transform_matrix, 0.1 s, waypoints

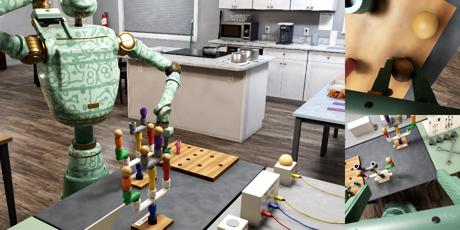R 291 -204 639, 61 14 -78, 22 -97 0, 110. L 266 323 24, -1 -1 -100, -86 -51 1, 32. Base. Camera 1771 -721 781, -77 57 -30, 59 81 1
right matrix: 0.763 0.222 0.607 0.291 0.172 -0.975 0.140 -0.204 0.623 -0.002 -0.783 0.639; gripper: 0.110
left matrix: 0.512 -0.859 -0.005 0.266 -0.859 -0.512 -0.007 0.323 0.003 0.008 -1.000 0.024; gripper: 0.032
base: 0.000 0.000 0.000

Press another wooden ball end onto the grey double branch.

right matrix: 0.764 0.227 0.604 0.291 0.175 -0.974 0.144 -0.203 0.621 -0.004 -0.784 0.639
left matrix: 0.511 -0.860 -0.004 0.269 -0.860 -0.511 -0.006 0.321 0.003 0.007 -1.000 0.090; gripper: 0.022
